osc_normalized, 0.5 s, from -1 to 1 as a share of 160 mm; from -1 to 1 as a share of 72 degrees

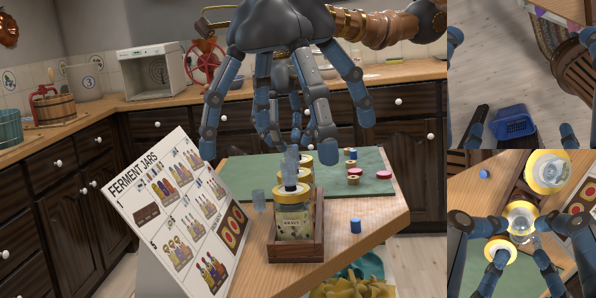R 570 -203 221, -1 2 -100, 73 -68 -2, 57, tips 0 -38 179, 38 0 179, 0 39 179, -38 0 179. L 711 192 345, 0 0 -100, 0 -100 0, 195, tips 0 110 179, 110 0 179, 0 -110 179, -110 0 179. Base. Camera 912 736 491, -19 -94 -26, -96 24 -14

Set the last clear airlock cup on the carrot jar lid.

[0.230, -0.520, -0.124, -0.012, -0.002, -0.109, 0.41, 0.000, 0.000, 0.000, 0.000, 0.000, 0.000, 0.000, 0.000, 0.000, 0.000, 0.000, 0.000, 0.001, -0.003, 0.000, 0.000, 0.000, 0.000, -1.00, 0.000, 0.000, 0.000, 0.000, 0.000, 0.000, 0.000, 0.000, 0.000, 0.000, 0.000, 0.000, 0.000, 0.000, 0.000]
